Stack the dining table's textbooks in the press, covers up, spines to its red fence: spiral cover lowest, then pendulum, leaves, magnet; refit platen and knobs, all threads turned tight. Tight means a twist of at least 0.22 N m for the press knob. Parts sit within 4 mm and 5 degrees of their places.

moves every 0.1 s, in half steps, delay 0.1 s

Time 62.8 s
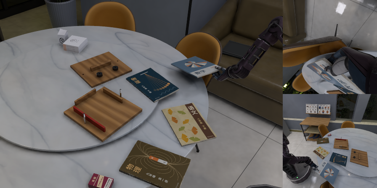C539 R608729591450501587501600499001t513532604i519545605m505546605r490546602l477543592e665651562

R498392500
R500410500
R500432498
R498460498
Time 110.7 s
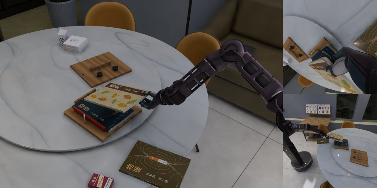C539 R504706501421500561500600500004t513532604i514548604m502549605r489548601l478545591e587639480

Rt504535478i503483492r500498500
hold
R498496496500500504500
hold
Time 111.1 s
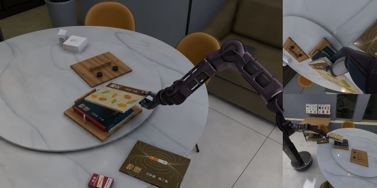C539 R504706501421500561500600500004t512532604i514548604m502549605r489548602l478545591e587639480

hold
hold
R494504502
R489516509
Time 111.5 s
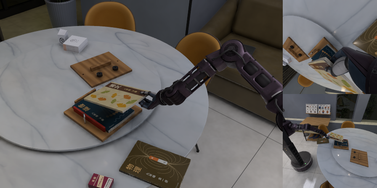C539 R504706501421500561500600500004t512532604i514548604m502549605r489548602l478545591e587639480

R477534520502500500500
R470548528
R466556531504500500500
R468554528
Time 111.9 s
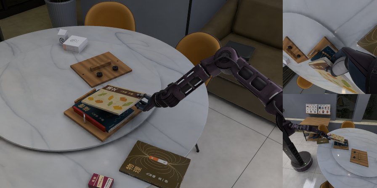C539 R499714506421500561501600501004t512532604i514548604m502549605r489548602l478545591e583646479

R474540522
R483526515502498502500
R494510506t504535479i503482492r501497499l499500500
hold
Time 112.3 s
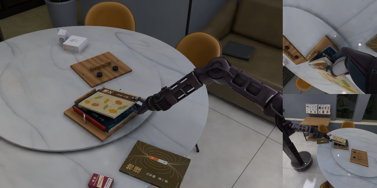C539 R493722510420500560502600503004t512532604i514548604m502549605r489548602l478545591e578656477

R502496500
hold
Ri501483493r500497499l501499500
hold
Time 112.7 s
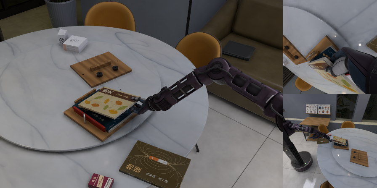C539 R493722510420500560502600503004t512532604i516548604m502549605r490548602l477545591e578656477

Ri499487495
R500498498t504536478i494495498l500498499
R500500498
R500502498i497487494l501498499
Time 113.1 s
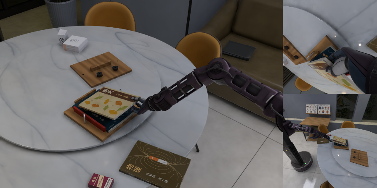C539 R493722510420500560502600503004t512533604i520550605m502550605r489549602l477545591e578656477

R500504498498502504500t504533480i498483493m502485493
R500506498
R500508498t504533479i497485494l501499500
R500508498i495487495r501496498
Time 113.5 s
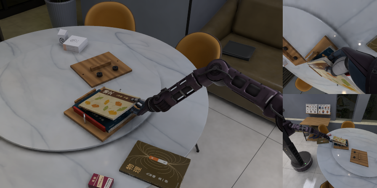C539 R493724510421500561501600501004t512533604i522549605m503550605r489549602l477545591e577658476

R500510498
R502514498500500502500i497485494
R502522498498500500500i499483493
R504532496492500495500
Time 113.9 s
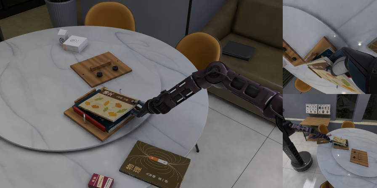C539 R493727510421500561501600501004t512533604i519549605m503549605r490549602l477546592e576660476

R504540496487502491500t505534479i497486494
R506544496485502487500i495490496m501487494r500496499l501496499
R506544496485502485500
R506534496487502487500i498486494m501487493l502494498
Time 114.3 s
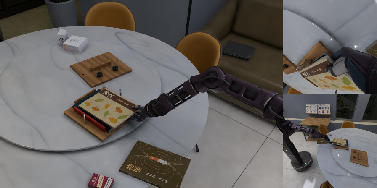C539 R494736510422512561510599493003t512533603i518549605m503549606r489550602l477549592e575665474

R504520494491502493500t505532481i499483492m501486492r501494498
R504508494494500496500
hold
Ri496486494l501492497
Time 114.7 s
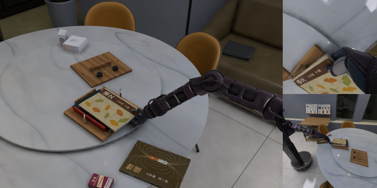C539 R494741510423519561515598488003t513533603i521549605m507549605r490550603l478550593e574668473

hold
hold
R502502496496500496500t502518492i500492497m498493496r500497499l501496499
R502502496496500494500t501500500i502500500m500500501r500501500l500500501
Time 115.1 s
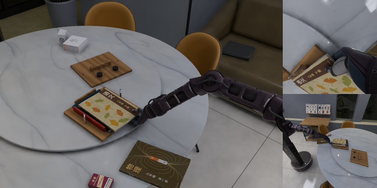C539 R494741510423519561515598488003t512533603i517549605m507549605r490549603l478550592e574668473

R502502498493500492500t500498500i501502500m501502500r500502500l500502500
R504500500491500491500t501497500i501505500m501504500r500503499l500502500
R504498498489500489500t500490500i501511500m501509499r500508499l500509499
R504500496489500489500t501489500i500508500m498508499l499508499
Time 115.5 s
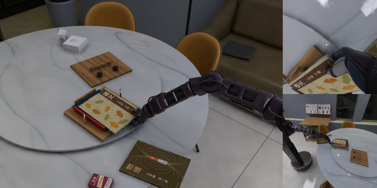C539 R494742510425527560521596484011t512529604i519552605m507552606r489553602l478555593e573668472

R504502494491500493500i499504500l499505499
R507500491496500494500t500497500m497501500
R519498485498500496500i499500500
R530498474
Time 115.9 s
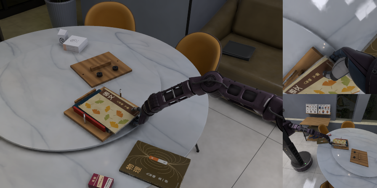C539 R495742509427534559527594479027t513519604i518558605m505559605r489559602l478561592e573669472

R540498467m499500500
R539498463
R528494466
R510490469
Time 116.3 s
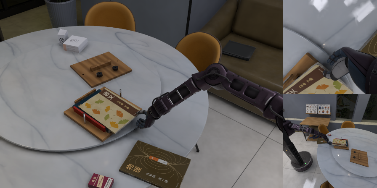C539 R502742502427534559527594479026t513520604i518558605m503558605r489560602l478561592e576662475

R488486477
R473486486
R464488499
R461490511
